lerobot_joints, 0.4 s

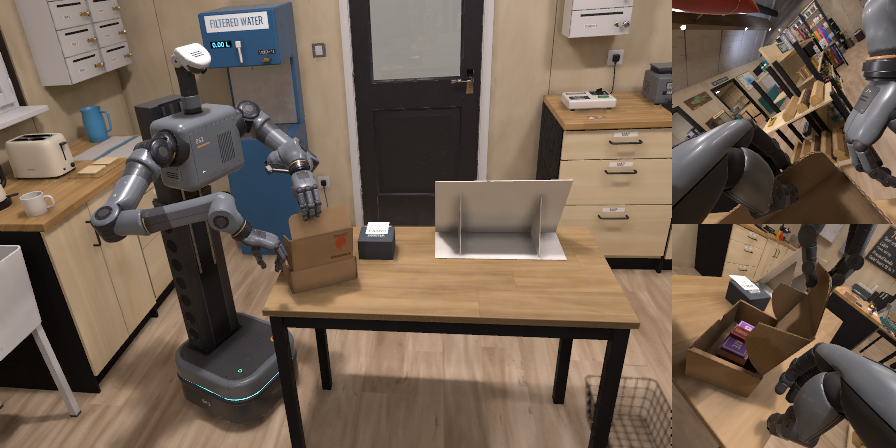R joints 16 65 -19 116 75 -61 -2, 543 -251 942, -6 8 -99, 78 63 0, 24, tips 17 27 124, 25 67 125, 6 67 125, -14 67 121. L joints 51 16 -46 100 24 -65 32, 611 -137 1063, 26 -22 -94, -72 60 -34, 9, tips 17 -33 123, 25 -59 125, 6 -59 125, -14 -59 121. Torso joints 676. Base. Camera 1503 -1241 1725, -52 73 -44, 83 54 -8
{"right_j1.pos": 16.0, "right_j2.pos": 65.2, "right_j3.pos": -19.0, "right_j4.pos": 116.1, "right_j5.pos": 75.0, "right_j6.pos": -61.1, "right_j7.pos": -1.9, "right_grip.pos": 25, "right_thumb_x.pos": 17.0, "right_thumb_y.pos": 26.8, "right_thumb_z.pos": 123.9, "right_index_x.pos": 25.3, "right_index_y.pos": 66.8, "right_index_z.pos": 124.6, "right_middle_x.pos": 5.6, "right_middle_y.pos": 67.0, "right_middle_z.pos": 124.5, "right_ring_x.pos": -14.4, "right_ring_y.pos": 67.0, "right_ring_z.pos": 121.3, "left_j1.pos": 50.8, "left_j2.pos": 16.2, "left_j3.pos": -45.7, "left_j4.pos": 99.7, "left_j5.pos": 23.9, "left_j6.pos": -64.8, "left_j7.pos": 31.9, "left_grip.pos": 9, "left_thumb_x.pos": 16.9, "left_thumb_y.pos": -33.3, "left_thumb_z.pos": 123.4, "left_index_x.pos": 24.5, "left_index_y.pos": -58.7, "left_index_z.pos": 124.9, "left_middle_x.pos": 5.6, "left_middle_y.pos": -59.0, "left_middle_z.pos": 124.9, "left_ring_x.pos": -13.6, "left_ring_y.pos": -58.7, "left_ring_z.pos": 120.9, "t1.pos": 675.5, "forward.pos": 0.0, "left.pos": 0.0, "turn_left.pos": 0.0}

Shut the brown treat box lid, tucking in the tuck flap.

{"right_j1.pos": 16.1, "right_j2.pos": 65.2, "right_j3.pos": -19.0, "right_j4.pos": 116.1, "right_j5.pos": 75.0, "right_j6.pos": -61.1, "right_j7.pos": -1.9, "right_grip.pos": 24, "right_thumb_x.pos": 17.1, "right_thumb_y.pos": 26.9, "right_thumb_z.pos": 123.9, "right_index_x.pos": 25.4, "right_index_y.pos": 66.3, "right_index_z.pos": 124.7, "right_middle_x.pos": 5.6, "right_middle_y.pos": 67.4, "right_middle_z.pos": 124.6, "right_ring_x.pos": -13.9, "right_ring_y.pos": 67.0, "right_ring_z.pos": 121.3, "left_j1.pos": 50.4, "left_j2.pos": 16.3, "left_j3.pos": -45.7, "left_j4.pos": 100.2, "left_j5.pos": 23.6, "left_j6.pos": -64.6, "left_j7.pos": 32.0, "left_grip.pos": 1, "left_thumb_x.pos": 17.0, "left_thumb_y.pos": -39.7, "left_thumb_z.pos": 123.5, "left_index_x.pos": 23.5, "left_index_y.pos": -51.8, "left_index_z.pos": 124.9, "left_middle_x.pos": 5.6, "left_middle_y.pos": -51.6, "left_middle_z.pos": 124.5, "left_ring_x.pos": -13.5, "left_ring_y.pos": -52.2, "left_ring_z.pos": 120.9, "t1.pos": 675.5, "forward.pos": 0.0, "left.pos": 0.0, "turn_left.pos": 0.0}
